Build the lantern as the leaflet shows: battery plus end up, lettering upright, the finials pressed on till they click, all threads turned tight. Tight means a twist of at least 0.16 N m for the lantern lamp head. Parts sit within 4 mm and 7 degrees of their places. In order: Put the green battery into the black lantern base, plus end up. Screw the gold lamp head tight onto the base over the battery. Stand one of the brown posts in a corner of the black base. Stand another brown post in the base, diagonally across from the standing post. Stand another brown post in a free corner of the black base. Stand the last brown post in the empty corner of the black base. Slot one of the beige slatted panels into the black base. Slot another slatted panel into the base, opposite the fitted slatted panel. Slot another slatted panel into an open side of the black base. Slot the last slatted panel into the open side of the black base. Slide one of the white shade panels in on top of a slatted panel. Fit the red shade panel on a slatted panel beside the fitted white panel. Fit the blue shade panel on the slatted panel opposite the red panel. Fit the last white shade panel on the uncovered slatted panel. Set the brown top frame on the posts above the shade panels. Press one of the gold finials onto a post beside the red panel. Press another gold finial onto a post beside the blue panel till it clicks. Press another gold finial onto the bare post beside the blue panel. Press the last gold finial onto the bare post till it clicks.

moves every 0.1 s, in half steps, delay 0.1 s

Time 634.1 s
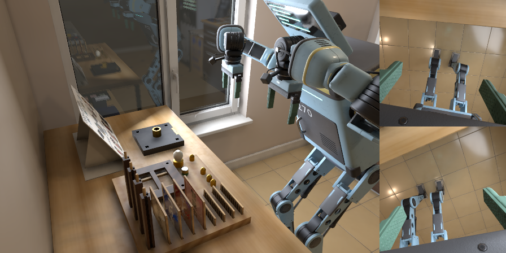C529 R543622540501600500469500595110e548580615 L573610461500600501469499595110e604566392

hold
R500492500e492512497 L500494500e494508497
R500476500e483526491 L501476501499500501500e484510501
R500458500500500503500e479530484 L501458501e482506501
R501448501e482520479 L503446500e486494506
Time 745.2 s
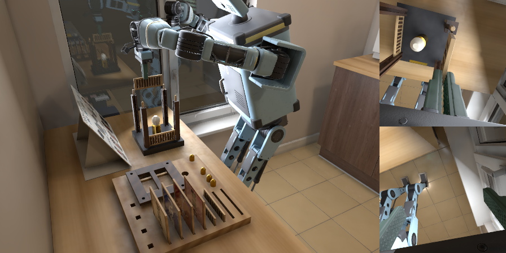C529 R477606658501600500469500595110e513581719 L447616566500600501457499590005e499564509

hold
hold
L501500501
L501502501500502500500
L501506501
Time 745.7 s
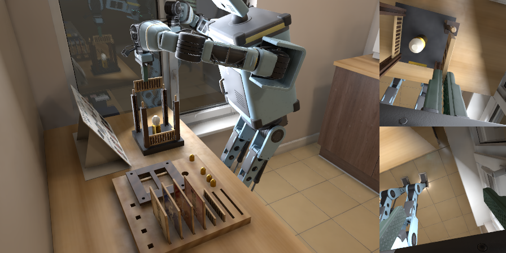C529 R477606658501600500469500595110e513581719 L447617566500600501457499590005e499565509

L501508501
L500510500
L500512500
L500512500
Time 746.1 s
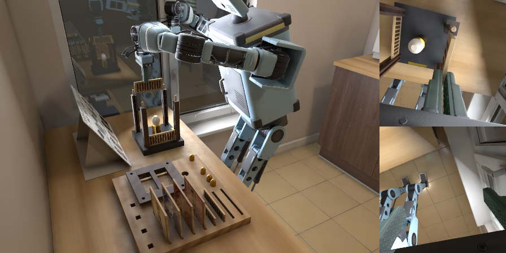C529 R477606658501600500469500595110e513581719 L448619566500600501458499591005e499565508

L500510500
L500508500
hold
hold
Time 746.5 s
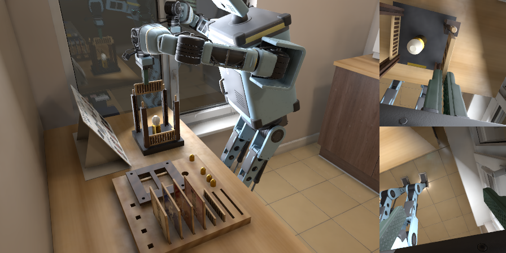C529 R477606658501600500469500595110e513581719 L448621566500600501458499591005e499567508

hold
L500532500
L497566500
L497588500e493542499
L499590501e494540500
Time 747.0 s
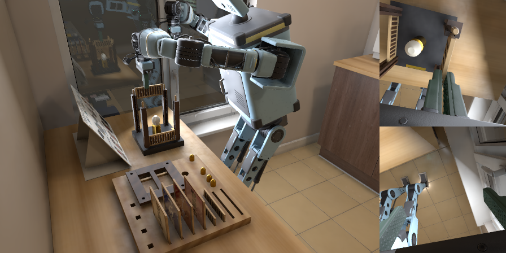C529 R477606658501600500469500595110e513581719 L447628566500600501458499591005e498571508

L500588500499500499500
L500586500494500497500
L497572500492500497500
L499562501490500496500
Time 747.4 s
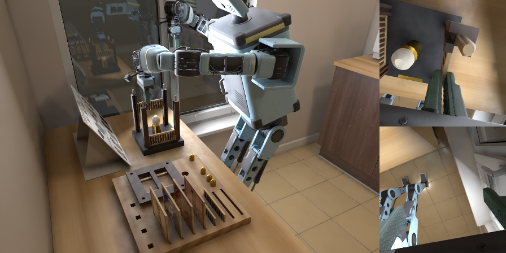C529 R477606658501600500469500595110e513581719 L447649566502600498458502591005e497582511

L500552500490500496500
L500550500492500497500
L499546499e500520517
L500544500
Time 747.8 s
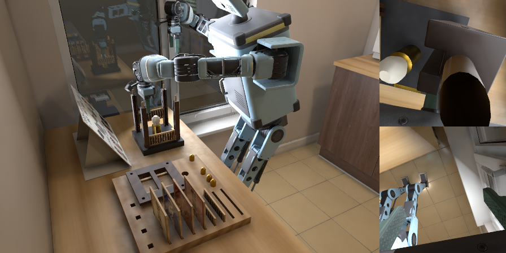C529 R477606658501600500469500595110e513581719 L447661566505600492458509590005e496589517

L500540500
L500538500
L500524500
hold
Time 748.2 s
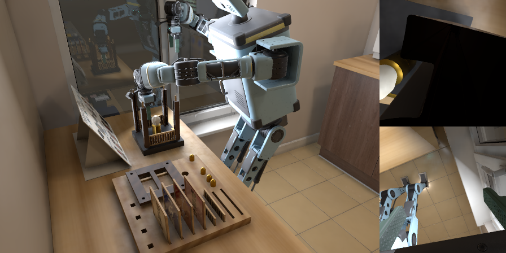C529 R477606658501600500469500595110e513581719 L447669566505600492458509590005e496593518

hold
hold
L500500500500500500523
hold
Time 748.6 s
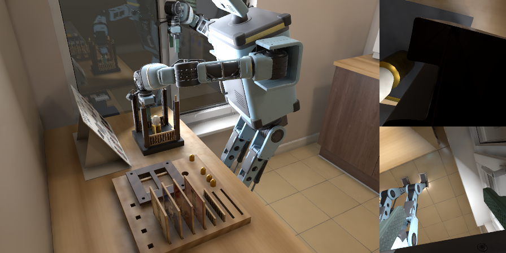C529 R477606658501600500469500595110e513581719 L447670566504600492458509590011e496593518

hold
hold
L499480504
L496446510
